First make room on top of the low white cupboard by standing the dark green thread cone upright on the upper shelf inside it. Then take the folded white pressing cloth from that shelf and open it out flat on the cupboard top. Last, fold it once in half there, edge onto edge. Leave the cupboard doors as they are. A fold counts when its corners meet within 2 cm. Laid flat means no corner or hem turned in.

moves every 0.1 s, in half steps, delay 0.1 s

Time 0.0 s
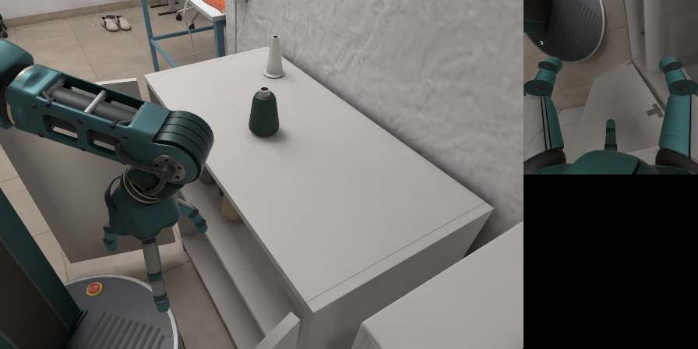C542 R461622335500600500597500474148t500416653i573542653m427542653e419537340

hold
R506492515502510499500t500506500i495497500m505497500
R516480539506524500500t500512500i490494500m510494500
R523472558508534499500i490494500m510494500
R525470561508536499500t500509500i491495500m509495500
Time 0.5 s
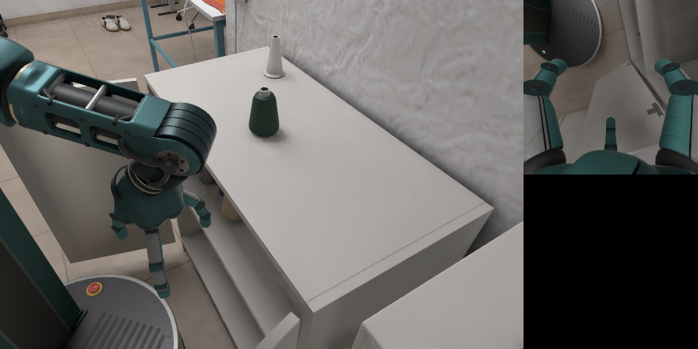C542 R464619340501600502593500464135t500424653i565538653m435538653e419537341

R525470561510538498500t500506500i491495500m509495500
R525470561511538500500t500505500i491495500m509495500
R525470561511538500500t500505500i491495500m509495500
R526470561510536498500t500507500i491495500m509495500
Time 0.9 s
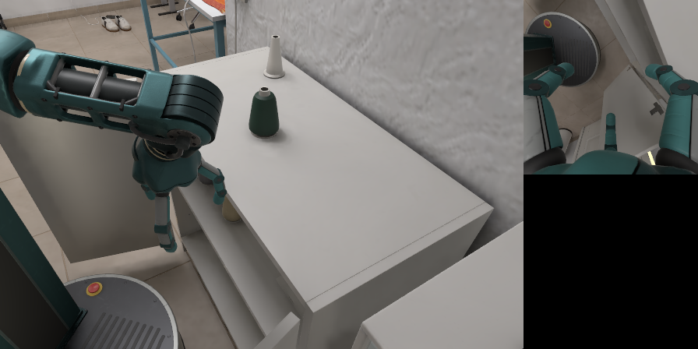C542 R469613353502600508580503440113t500433653i555532653m445532653e418537342

R526470559510536498500t500508500i497498500m503498500
R524470559510538498500t500508500i496498500m504498500
R525470561510538498500i500500499m500500499
R525470561510538498500t500504500i488493499m512493499
